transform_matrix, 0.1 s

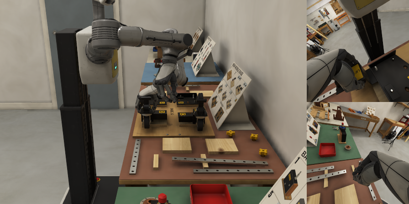R 429 -480 1072, 28 -4 -96, -63 -77 -15, 0, tips 18 45 134, 26 55 136, 6 56 134, -11 55 131. L 309 -235 934, 3 14 -99, 100 0 3, 39, tips 14 -21 134, 24 -80 135, 6 -71 135, -11 -76 131. Base. Camera 393 -1780 1508, -3 94 -33, 100 3 -2
right matrix: 0.729 -0.626 0.277 0.429 -0.641 -0.766 -0.043 -0.480 0.239 -0.146 -0.960 1.072; gripper: 0.000; thumb: 0.018 0.045 0.134; index: 0.026 0.055 0.136; middle: 0.006 0.056 0.134; ring: -0.011 0.055 0.131
left matrix: 0.000 1.000 0.031 0.309 0.990 -0.005 0.143 -0.235 0.143 0.031 -0.989 0.934; gripper: 0.039; thumb: 0.014 -0.021 0.134; index: 0.024 -0.080 0.135; middle: 0.006 -0.071 0.135; ring: -0.011 -0.076 0.131
base: 0.000 0.000 0.000

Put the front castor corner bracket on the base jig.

right matrix: 0.729 -0.626 0.277 0.429 -0.641 -0.766 -0.044 -0.479 0.240 -0.145 -0.960 1.073; thumb: 0.018 0.046 0.132; index: 0.025 0.053 0.135; ring: -0.011 0.054 0.131
left matrix: -0.001 0.999 0.036 0.308 0.988 -0.005 0.153 -0.234 0.153 0.036 -0.988 0.931; gripper: 0.023; thumb: 0.017 -0.051 0.126; index: 0.024 -0.068 0.133; middle: 0.006 -0.061 0.132; ring: -0.011 -0.073 0.130
